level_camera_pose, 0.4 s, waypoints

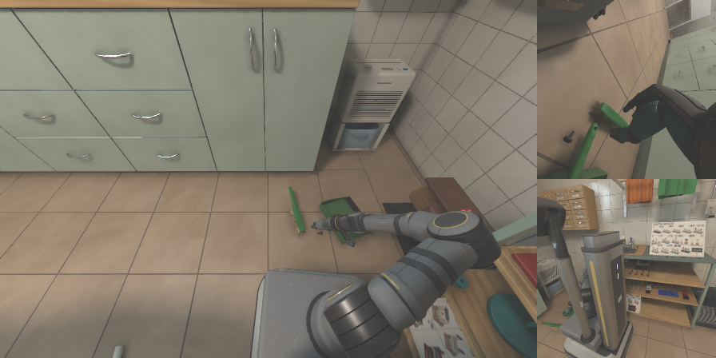R 234 822 396, 13 91 39, -99 9 11, 22, tips 13 15 105, 13 63 106, 5 37 62. Base. Camera 1006, 0 77 63, 100 0 0
R559705349513591539401509511022t500500500i500500500m500500500 B500500500

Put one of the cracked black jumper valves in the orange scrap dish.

R566741355517582554401512512022
